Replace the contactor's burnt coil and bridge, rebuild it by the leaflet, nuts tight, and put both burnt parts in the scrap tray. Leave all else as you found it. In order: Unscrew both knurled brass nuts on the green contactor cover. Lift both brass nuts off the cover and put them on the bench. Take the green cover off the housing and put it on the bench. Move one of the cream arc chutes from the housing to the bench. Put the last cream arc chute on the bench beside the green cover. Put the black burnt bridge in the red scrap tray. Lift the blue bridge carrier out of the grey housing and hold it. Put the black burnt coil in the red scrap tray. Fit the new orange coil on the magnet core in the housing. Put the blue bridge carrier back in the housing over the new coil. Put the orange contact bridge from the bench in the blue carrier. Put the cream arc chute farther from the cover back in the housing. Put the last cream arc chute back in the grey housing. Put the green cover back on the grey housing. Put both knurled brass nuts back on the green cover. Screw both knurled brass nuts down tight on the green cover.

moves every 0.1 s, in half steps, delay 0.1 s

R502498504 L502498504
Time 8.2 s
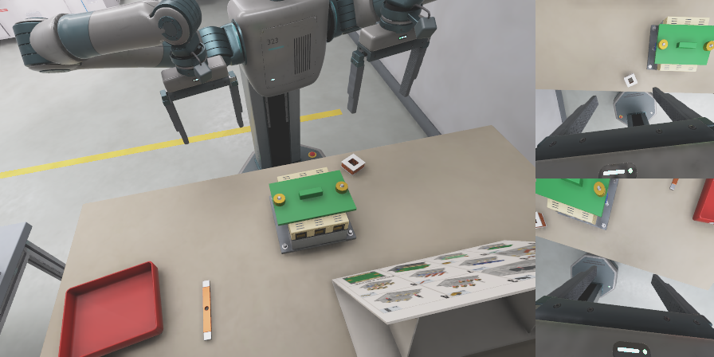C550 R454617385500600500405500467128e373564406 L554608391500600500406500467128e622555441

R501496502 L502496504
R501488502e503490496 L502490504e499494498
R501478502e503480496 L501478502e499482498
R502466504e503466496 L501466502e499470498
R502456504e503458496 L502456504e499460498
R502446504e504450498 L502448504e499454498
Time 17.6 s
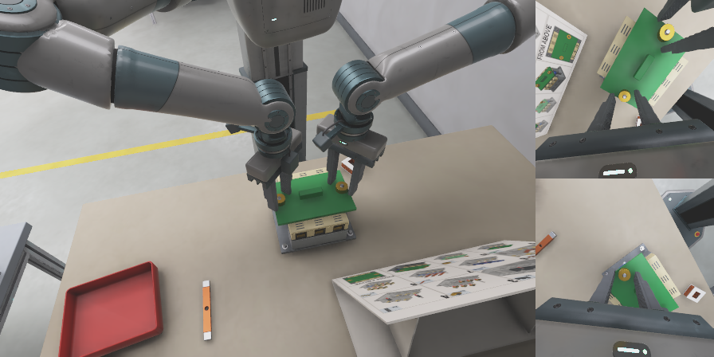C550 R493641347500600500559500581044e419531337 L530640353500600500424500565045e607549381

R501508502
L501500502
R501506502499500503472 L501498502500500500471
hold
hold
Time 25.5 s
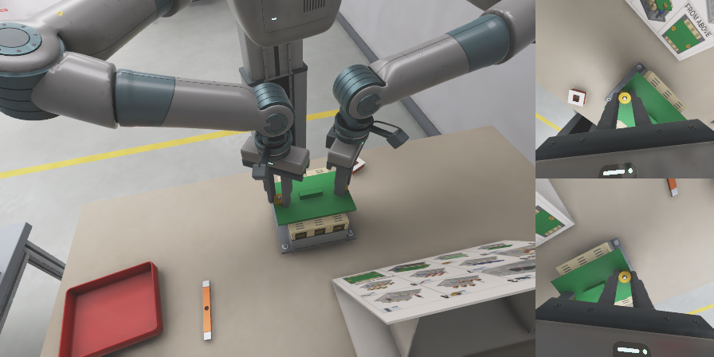C550 R493642347500600500405500532026e415542338 L530641353500600500460500408027e608556382

R504496500501366502500 L501498502500366500500
R504496500501366502500 L501498502500364500500
R504496500501366502500e518478495 L501498502500364500500
R504496500500366500500 L501498502500366500500
R504496500500364500500 L501498502500366500500
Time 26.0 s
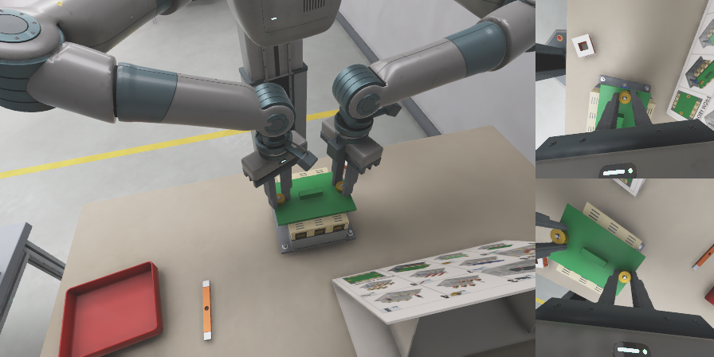C550 R493642347500600500424500435026e417538338 L530641353500600500558500419027e609560383

R503498501500364500500e512482498 L501498502500366500500
R504498503500390500510 L501498502500390500510e499518503
R503498501500434500500 L501498502500434500500
hold
R502498504
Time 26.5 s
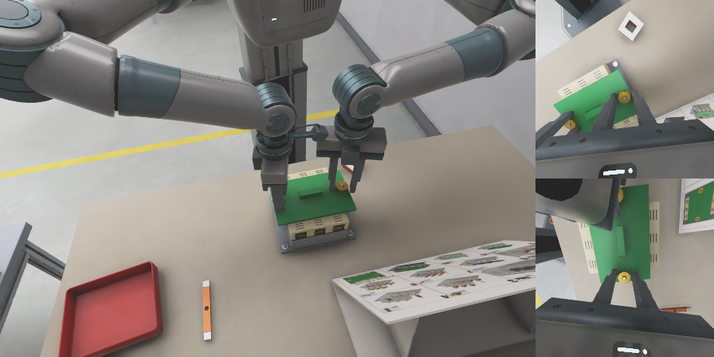C550 R493642347500600500493500400036e419534337 L530641353500600500599500484037e609564383

R502496504500524500500 L500498504500524500500
R502496504498570501500 L502498504500568500500
R502496504498608501500e497514499 L501498502500608500500
R499498503500628500500 L501500502500628500500
R499498503500632500500 L501498502500632500500
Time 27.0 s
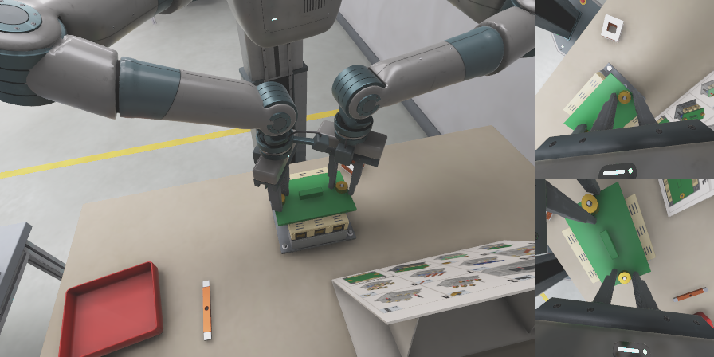C550 R493641347499600500453499412036e419536337 L530641353500600500584500445037e609563383

R499498503499634498500e492516502 L502498504500634500500
R500498504498634501500 L502498504501634502500
R502496504498634501500 L502498504501634502500
R504496503500634500500 L501498502500634500500
R501498502499634498500e495520503 L501498502500634500500
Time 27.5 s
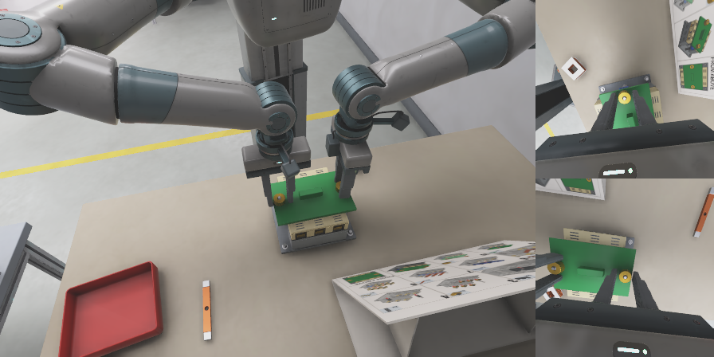C550 R493641347499600500400499495036e417539338 L530641353500600500496500400037e609558382

R499498503499634498500 L499498503500634500500
R499496503497634499500 L501498502500634500500e498480496
R501496502498634501500 L502498504500634500500
R502498504500634500500e496518502 L502498504500634500500
R502498504499634498500 L502498504500634500500
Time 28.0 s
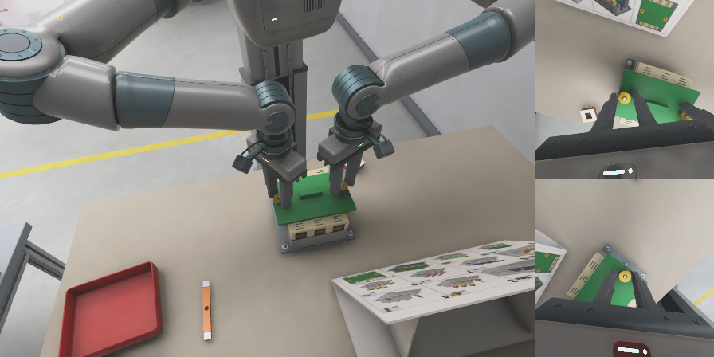C550 R493641347499600500445500583036e414544338 L530641353500600500412500452037e608554381

R501498502497634499500 L501498502500634500500
R501498502498634501500e498520501 L499498503500634500500
R501496502500634500500 L499498503500634500500
R500496504500610500500 L502498504500610500500
R500498504500566500500 L504498503500566500500
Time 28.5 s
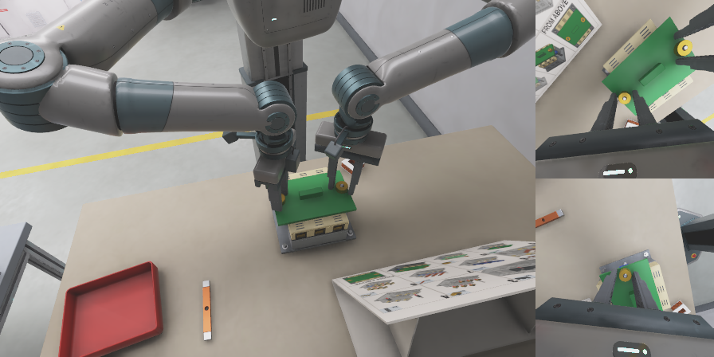C550 R493641347499600500542500591036e413548339 L530641353500600500413500550037e607551381

hold
hold
R501498502498500501480 L501498502500500500479
hold
hold
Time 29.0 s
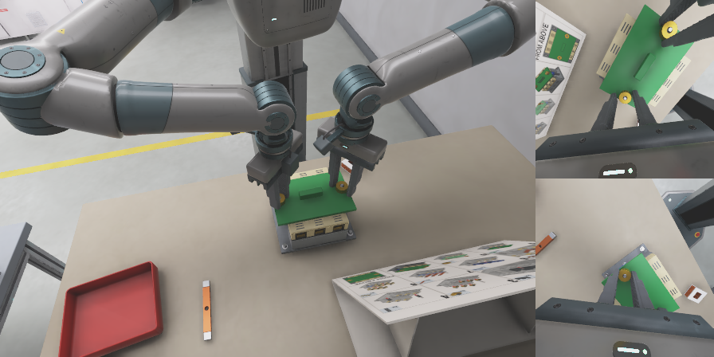C550 R493641347499600500559500581027e412549339 L530641353500600500425500566027e607550381

hold
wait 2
R501498502500454500500e505486497 L501498502500454500500
R501498502500410500500 L501498502500408500500
R501498502500378500500 L501498502500378500500
R501498502500368500500e507480496 L501498502500370500500
